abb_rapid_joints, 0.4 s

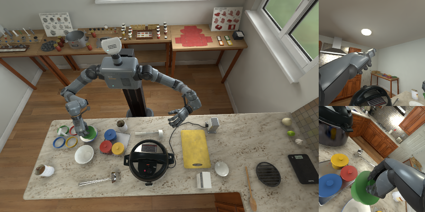R joints 28 58 -18 131 52 -88 40, 534 -201 256, -1 0 -100, 97 23 -1, 16, tips 16 29 123, 25 58 124, 6 63 125, -13 56 121. L joints -2 59 42 104 130 -61 -6, 506 400 442, 31 -86 -41, -75 5 -66, 0, tips 67 -95 80, 27 -81 105, 6 -85 111, -16 -79 106. Torso joints 782. Base. Camera 899 373 1272, -51 -4 -86, -4 100 -1
T_ROB_R: MoveAbsJ [28.3,58.4,-17.8,131.1,52.3,-88.4,39.8], vmax, fine, tool0;
T_ROB_R: g_MoveTo 15.6;
T_ROB_R: Set_thumb [16.0,28.5,123.3];
T_ROB_R: Set_index [24.5,58.1,124.3];
T_ROB_R: Set_middle [5.6,63.2,124.7];
T_ROB_R: Set_ring [-13.4,56.2,121.1];
T_ROB_L: MoveAbsJ [-1.8,59.0,41.5,104.5,129.7,-61.4,-5.9], vmax, fine, tool0;
T_ROB_L: g_MoveTo 0.0;
T_ROB_L: Set_thumb [67.2,-94.9,79.7];
T_ROB_L: Set_index [27.2,-80.9,105.1];
T_ROB_L: Set_middle [5.6,-84.8,111.0];
T_ROB_L: Set_ring [-15.8,-79.0,105.7];
Set_torso [781.7];
Set_base [0.0,0.0,0.0];

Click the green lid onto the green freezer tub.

T_ROB_R: MoveAbsJ [15.6,64.5,0.6,128.4,61.1,-85.6,28.6], vmax, fine, tool0;
T_ROB_R: g_MoveTo 0.7;
T_ROB_R: Set_thumb [18.3,46.3,118.2];
T_ROB_R: Set_index [23.5,49.2,121.2];
T_ROB_R: Set_middle [5.6,56.6,122.5];
T_ROB_R: Set_ring [-13.5,56.2,121.2];
T_ROB_L: MoveAbsJ [-1.9,59.0,41.6,104.6,129.7,-61.4,-5.8], vmax, fine, tool0;
T_ROB_L: Set_index [27.2,-80.5,104.3];
T_ROB_L: Set_middle [5.6,-84.7,110.3];
T_ROB_L: Set_ring [-15.7,-78.4,105.9];
